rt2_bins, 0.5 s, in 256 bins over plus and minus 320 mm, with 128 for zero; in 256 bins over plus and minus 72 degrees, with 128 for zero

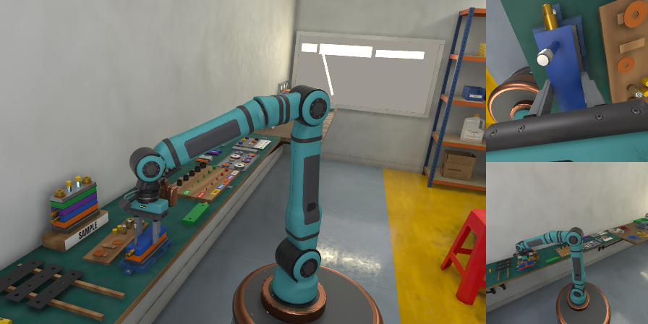R 591 227 860, 1 3 -100, 92 -39 0, 44. Base. Camera 435 1218 1442, -11 -94 -32, -99 9 6

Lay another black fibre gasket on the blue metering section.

0 128 128 129 128 128 128 126 128 128 128
